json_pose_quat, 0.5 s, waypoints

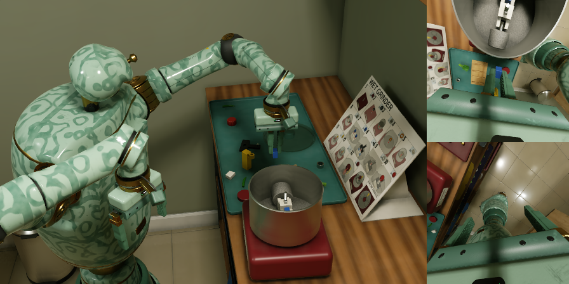R 311 -229 328, 1 0 -100, -29 -96 0, 110. L 490 211 266, -2 0 -100, -91 -40 2, 12. Base. Camera 767 -914 1091, -31 76 -57, 94 34 -6
{"right": {"position": [0.311, -0.229, 0.328], "rotation": [0.001, -0.989, 0.148, -0.006], "gripper": 0.110}, "left": {"position": [0.490, 0.211, 0.266], "rotation": [0.005, 0.838, -0.546, -0.006], "gripper": 0.012}, "base": [0.000, 0.000, 0.000]}

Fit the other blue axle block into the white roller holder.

{"right": {"position": [0.312, -0.228, 0.328], "rotation": [0.002, -0.989, 0.148, -0.005]}, "left": {"position": [0.543, 0.124, 0.246], "rotation": [0.007, 0.844, -0.536, -0.004], "gripper": 0.006}}
